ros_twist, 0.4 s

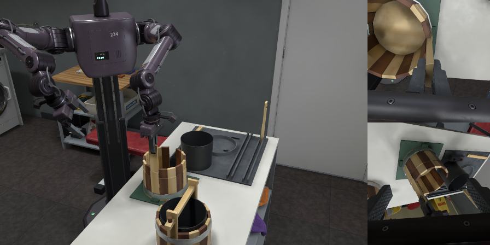R 537 -187 1216, -18 54 -82, -86 32 40, 110. L 608 59 1083, 0 0 -100, 72 -69 0, 9. Base. Camera 1727 -248 1778, -83 32 -45, 37 93 -1

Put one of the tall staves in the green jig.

right_twist: {linear: {x: 0.000, y: 0.000, z: 0.000}, angular: {x: 0.00, y: 0.00, z: 0.00}}
right_gripper: {position: 0.110}
left_twist: {linear: {x: -0.004, y: 0.004, z: -0.036}, angular: {x: 0.00, y: 0.00, z: 0.00}}
left_gripper: {position: 0.000}
cmd_vel: {linear: {x: 0.000, y: 0.000}, angular: {z: 0.000}}
